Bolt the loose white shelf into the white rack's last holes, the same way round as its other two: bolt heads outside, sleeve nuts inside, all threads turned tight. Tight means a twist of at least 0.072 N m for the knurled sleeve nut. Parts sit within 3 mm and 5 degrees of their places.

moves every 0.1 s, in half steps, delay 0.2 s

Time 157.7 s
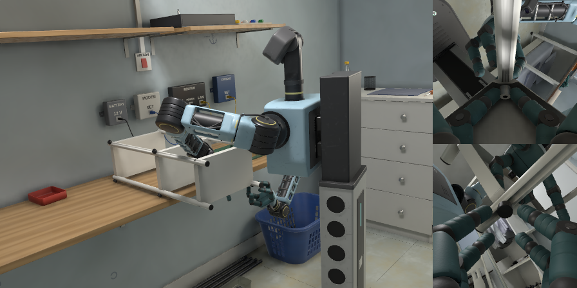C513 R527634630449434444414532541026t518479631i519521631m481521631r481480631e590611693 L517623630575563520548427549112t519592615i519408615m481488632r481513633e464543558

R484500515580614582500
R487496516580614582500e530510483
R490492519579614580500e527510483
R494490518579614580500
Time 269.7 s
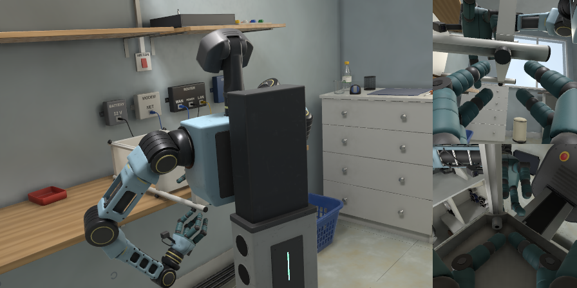C513 R475620591481568429554568551112t519408615i519592615m481511631r481491630e550542639 L473637578555435553564492424033t519527631i519477631m481478631r481522631e410611518

Lt500497500
Rr500499500
hold
Rm500505500r500494500
Rr500494500
Rm500505500
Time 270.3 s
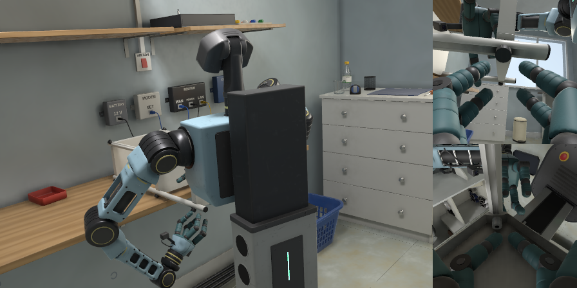C513 R475620591481568429554568551112t519408615i519592615m481511631r481489631e550542639 L473638578555435553564492424029t519523631i519477631m481478631r481523631e410612518

hold
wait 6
R498498491503500497500 L495500494500502500500
R494498487505500496500 L485500489
R491498479506502495500 L479500484500504500500
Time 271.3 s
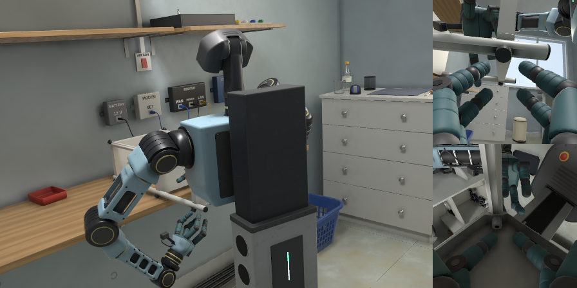C513 R475620591481568430554567551112t519408615i519592615m481517631r481483631e550542639 L473638578555435553564492424029t519523631i519477631m481478631r481523631e410611518

R489498478506502495500 L478500482503504500500
R492498484 L484500487503504500500
hold
hold
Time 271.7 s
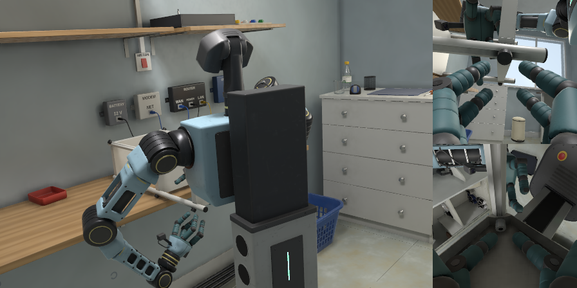C513 R473620588482571432556564552112t519408615i519592615m481517631r481483631e546540638 L469638576556435551563493422029t519523631i519477631m481478631r481523631e408610517

hold
hold
R499504493 L506494501
R497510490500500497500 L509490505
R494514487 L512486508
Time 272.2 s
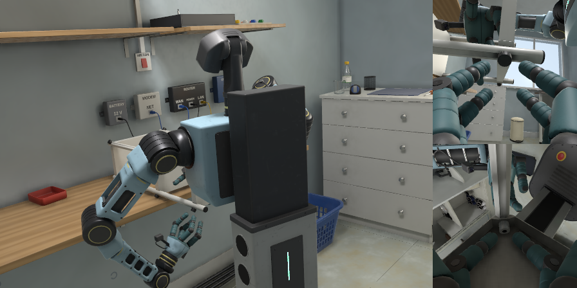C513 R473620588482571432556564552112t519408615i519592615m481517631r481483631e546539638 L469638575557435551562493422029t519523631i519477631m481478631r481523631e408610517

R493514488 L513484510
R494510489 L513484510
L513484510497500500500
hold
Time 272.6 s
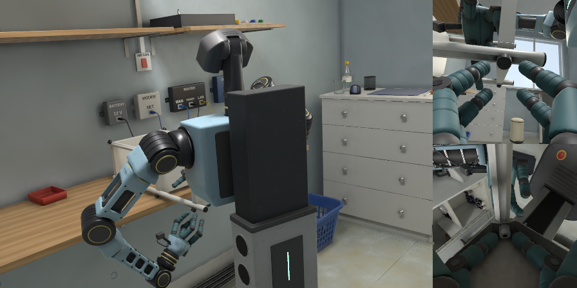C513 R472622586483572432557563552112t519408615i519592615m481517631r481483631e543541637 L471636577556435551562493422029t519523631i519477631m481478631r481523631e408610517

hold
Rr500498501 L503496500
Rr500497501
Rr500495501
